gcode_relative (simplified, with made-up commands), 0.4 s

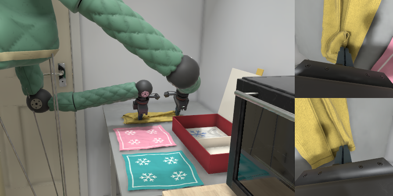R 863 -88 21, 23 41 -88, 43 77 47, 2. L 633 -25 26, 23 41 -88, -43 -77 -47, 2. Base. Camera -240 -1070 506, 64 72 -26, 75 -66 1

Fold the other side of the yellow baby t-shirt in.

T1 G91 G1 X-1.0 Y-1.0 Z2.7 A0.0 B0.0 C0.0 S17.2
T2 G91 G1 X0.0 Y-1.1 Z3.3 A0.0 B0.0 C0.0 S17.0
